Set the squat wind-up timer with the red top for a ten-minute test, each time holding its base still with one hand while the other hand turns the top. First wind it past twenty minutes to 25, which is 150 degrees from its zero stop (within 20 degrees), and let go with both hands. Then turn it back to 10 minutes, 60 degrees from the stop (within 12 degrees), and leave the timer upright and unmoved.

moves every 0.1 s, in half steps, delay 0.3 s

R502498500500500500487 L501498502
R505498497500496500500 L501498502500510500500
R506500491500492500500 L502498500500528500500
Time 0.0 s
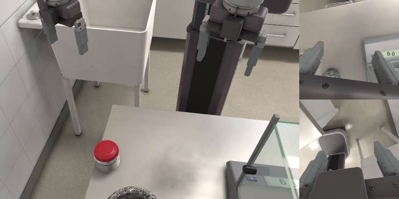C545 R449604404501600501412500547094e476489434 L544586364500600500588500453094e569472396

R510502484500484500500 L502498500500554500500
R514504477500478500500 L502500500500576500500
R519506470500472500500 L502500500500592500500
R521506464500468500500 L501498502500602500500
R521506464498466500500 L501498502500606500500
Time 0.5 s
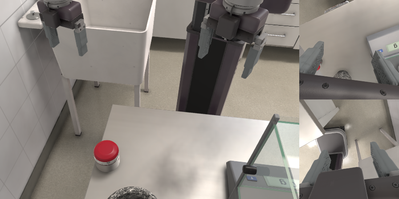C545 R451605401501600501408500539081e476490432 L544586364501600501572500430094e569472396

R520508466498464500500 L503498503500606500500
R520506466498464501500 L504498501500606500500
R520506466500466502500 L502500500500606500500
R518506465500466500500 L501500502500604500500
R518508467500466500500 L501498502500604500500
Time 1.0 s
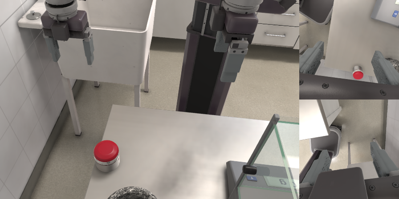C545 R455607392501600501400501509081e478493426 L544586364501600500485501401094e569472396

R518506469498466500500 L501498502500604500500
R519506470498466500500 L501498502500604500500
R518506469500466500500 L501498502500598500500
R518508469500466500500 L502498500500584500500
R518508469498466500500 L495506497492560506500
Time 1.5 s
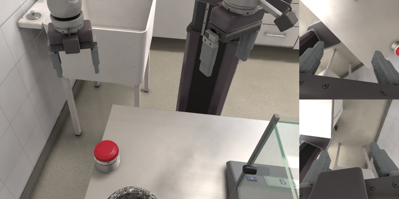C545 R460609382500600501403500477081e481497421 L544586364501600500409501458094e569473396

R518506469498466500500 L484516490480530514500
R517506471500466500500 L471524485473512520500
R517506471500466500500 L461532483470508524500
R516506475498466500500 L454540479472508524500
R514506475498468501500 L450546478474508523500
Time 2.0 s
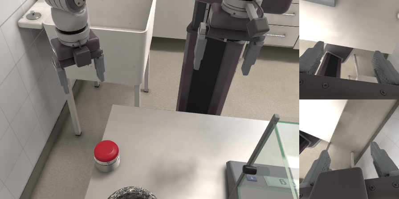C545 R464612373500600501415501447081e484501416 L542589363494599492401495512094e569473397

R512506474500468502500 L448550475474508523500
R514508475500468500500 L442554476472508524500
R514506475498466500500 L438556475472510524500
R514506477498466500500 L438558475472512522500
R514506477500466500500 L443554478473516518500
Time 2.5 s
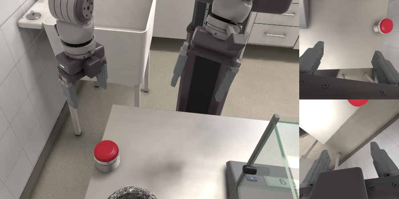C545 R467614367500600501433501426081e486506411 L530599357474592472405480523094e562482392

R516508477500466500500 L453544483474522512500
R516508477500466500500 L460536486475528509500
R513506478498466500500 L466532488478530507500
R513506478498466500500 L468530488478530505500
R513506478500466500500 L465530490478530505500
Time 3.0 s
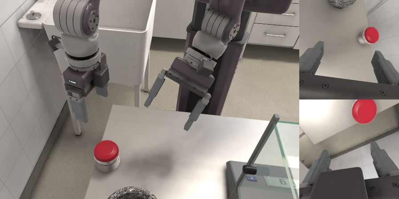C545 R471616360500600501460501408081e488511407 L514614350454577456413472542094e550501385

R513506478500466500500 L465530490478530507500
R511508480498466500500e504512493 L469528491480530508500e509562488
R511506480498466501500 L471526493480530508500
R512506482500466502500 L470524495480532508500
R513504480500466500500 L475522494482532506500
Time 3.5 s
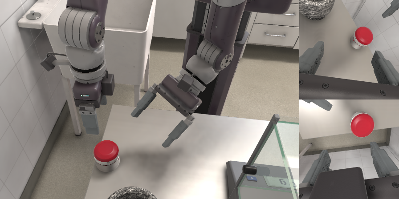C545 R474619353500600501492501400081e490516404 L504623347438566457431480569094e547517380

R512508482500466500500 L476522496484532507500
R510508484500466500500 L478518497484534508500
R510506486500470500500 L482514500484534508500
R509504488498474500500 L487510501486532507500
R506504491498478500500 L493506504490528506500
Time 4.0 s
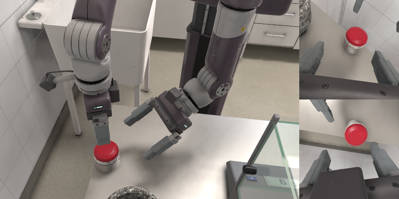C545 R477621347500600501527501404081e492521401 L496630345422554469458491590094e550530375

R506502493500482500500 L497502505493522504500
R505502497500488500500 L497498503495516505500
R502500499500494500500 L500498502497510503500
L501498502
hold
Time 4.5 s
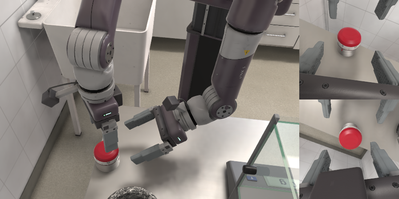C545 R479623343500600501547500412081e493526399 L493632345413546485483500598094e554539370

hold
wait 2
R501496504
L499496504
R501496504
hold
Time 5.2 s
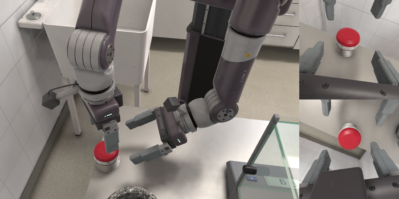C545 R479623343500600501549500413081e493527399 L493632345412545487485500599094e555540369

L501498502
hold
R501504502 L498504500
R500516502 L490516498500500502500
R500528500 L479528495499500506500
R500538500 L467536492498500510500
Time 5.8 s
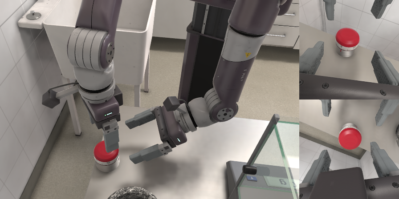C545 R479623344500600501548500413081e493526399 L493632346412545487485500599094e555540369

R500544500 L461538491498500510500
R500544500 L459534492498500510500
R501538502 L462528495498500510500
R501532504 L468522497498498510500
R501522502 L476514498498498508500
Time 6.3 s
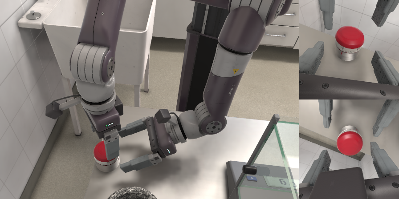C545 R479631343500600501548501413081e493534398 L486640343409540487486500599094e553553371

R501514502 L484508500499500506500
R501508502 L490504500
hold
hold
hold
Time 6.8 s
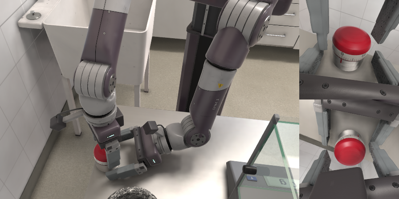C545 R479639343500600501548501413081e493542398 L477646342407533487486500599094e552566375

R501496502498500500466 L501496502500500500460
L501498502500500500460
R500498502 L501498502500500500462
hold
hold
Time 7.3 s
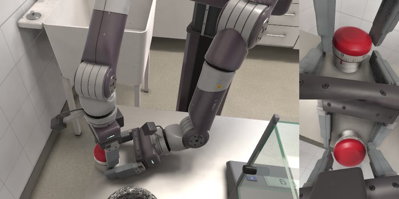C545 R479640343500600500548500413060e493542398 L477646342406533487486500599070e552566375

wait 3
R501498502500514500500
R501498502500532500500
R501498502500554500500
R500498502500572500500 L501498502500498500500
R500498502500584500500
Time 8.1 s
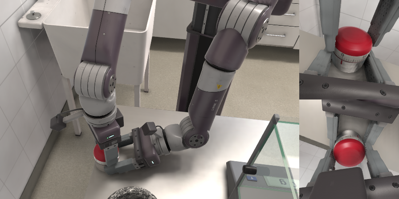C545 R479640343500600500545500411060e493542398 L477646342406533487486500599061e552566375

R500498502500592500500
R501498502500598500500
R501498502500598500500
R501498502500596500500
R501498502498598500500
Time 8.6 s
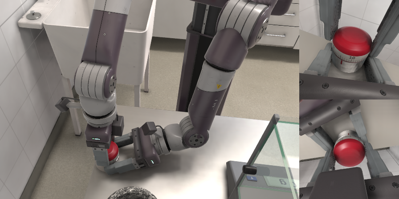C545 R478640343500600500480500402060e493542398 L477646342407533486486500599061e551566375

R501498502498598500500
R501498502499598498500
R500498502499600498500
R500498502498596500500
R501498502498588500500
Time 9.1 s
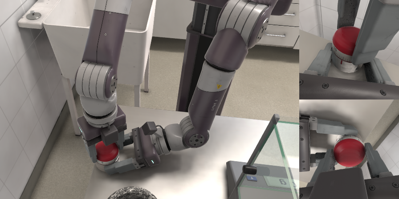C545 R479640343500600500411500455060e493542398 L477646342406533486486500599061e552566375

R501498502498576500500
R501498502498558500500
R501498502498540500500
R501498502498520500500
hold
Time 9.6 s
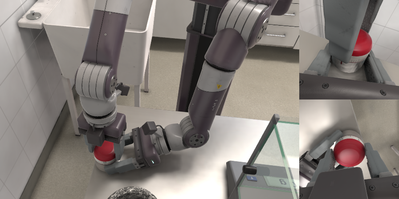C545 R478640343500600500407499536060e493542398 L477646342406533486486500599061e552566375

hold
R501498502498502500524 L500498500502500500533
hold
hold
hold
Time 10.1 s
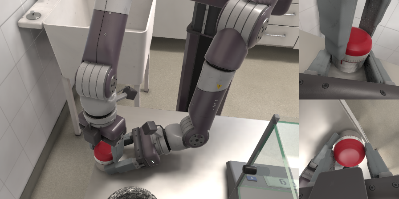C545 R478640343500600500415500552060e493542398 L477646342406533486486501599061e552566375

hold
hold
L501498502
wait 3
R501498502500500500463 L501498502500500500460
L501498502500500500460
L501498502500500500460
L500498502500500500486
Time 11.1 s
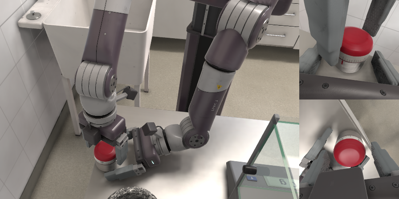C545 R479640343500600500415500553084e493541398 L477646342406533487486500599094e552566375

hold
hold
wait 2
R501498502500484500500
R501498502500466500500
R501498502500446500500
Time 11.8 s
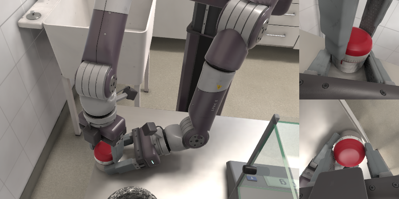C545 R479640343500600500415500553060e493541398 L477646342406533487486500599061e552566375

R501498504502428500500
R501498504502414500500
R501498504500404502500 L501498502498500500500
R501498504500400502500
R499498504501402502500
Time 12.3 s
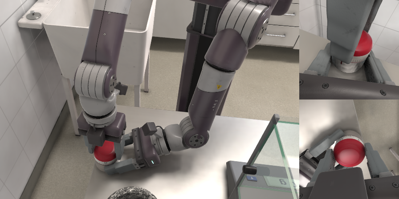C545 R479640343500600500402500518060e493542398 L477646342406533487486499599061e552566375

R500498502501410502500
R500498502501422502500
R500498502500440502500
R499498504500460502500
R499498504500480502500
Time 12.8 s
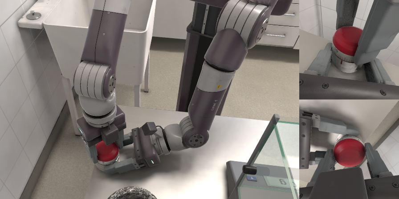C545 R479640343501600500423501436060e493542398 L477646342406532486485500599061e551566375

hold
hold
R501498502500500502524 L502498500500500500533
hold
hold
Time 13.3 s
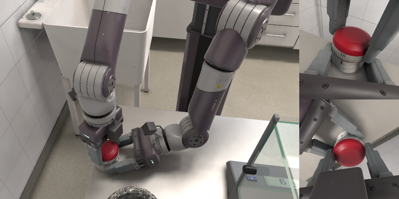C545 R479640343501600500448500415060e492542398 L477646342406532486485500599061e551566375

L501496502
hold
hold
hold
R500484502 L513490505500500498500
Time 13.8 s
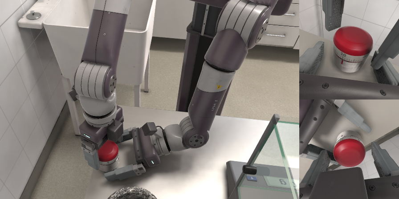C545 R479640343500600500448500415084e493542398 L477646342406532486485500599094e552566375

R501468504 L529480507501500494500
R503446507 L547462509500500490500
R504432511 L561448510501502488500
R505424515 L563440511503502488500
R506428520 L559440512503500488500
R505444522 L545450511502500490500
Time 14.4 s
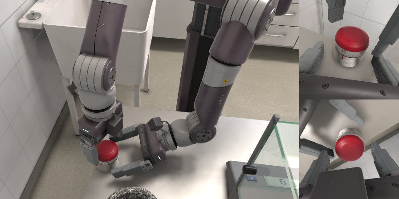C545 R479636343500600500448500415084e493535398 L481644343408535486485500599094e553557372

R504460519 L531462507501502494500
R503480513 L516478504
hold
L500498502500500500500
hold
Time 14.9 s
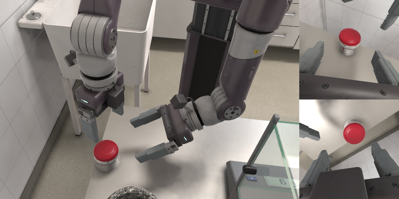C545 R480619347500600499448499415084e494518402 L496630345412545486485500599094e558537369

hold
hold
hold
hold
L500498500
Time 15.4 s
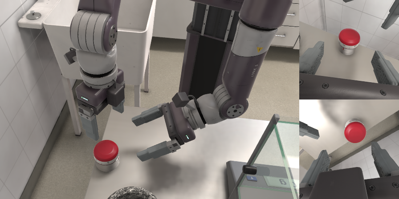C545 R480617348500600500448500415084e494517402 L497628345412545487486500599094e558536368

hold
hold
hold
hold
hold
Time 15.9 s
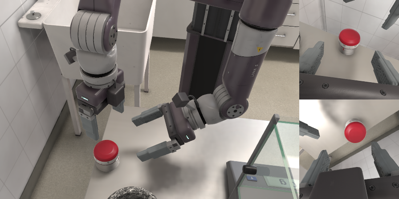C545 R480617348500600500448500415084e494517402 L497628345412545487486500599094e558536368

hold
hold
hold
hold
hold
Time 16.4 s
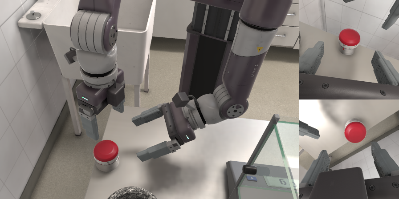C545 R480617348500600500448500415084e494517402 L497628345412545487486500599094e558536368

done
